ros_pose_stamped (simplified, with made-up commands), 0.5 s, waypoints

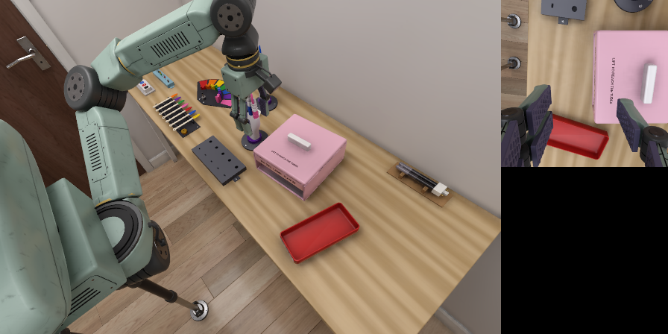R 607 67 1072, 1 2 -100, 99 13 1, 60. Base. Camera 360 -337 1495, 28 55 -79, 78 -61 -15
pose: {position: {x: 0.6074, y: 0.0667, z: 1.0719}, orientation: {x: -0.661, y: -0.750, z: -0.009, w: 0.001}}
gripper: {position: 0.0600}
base: {forward: 0.0000, left: 0.0000, turn_left: 0.000}

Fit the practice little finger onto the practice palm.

pose: {position: {x: 0.5924, y: 0.0447, z: 1.0713}, orientation: {x: -0.661, y: -0.751, z: -0.003, w: 0.001}}
base: {forward: 0.0000, left: 0.0001, turn_left: 0.000}
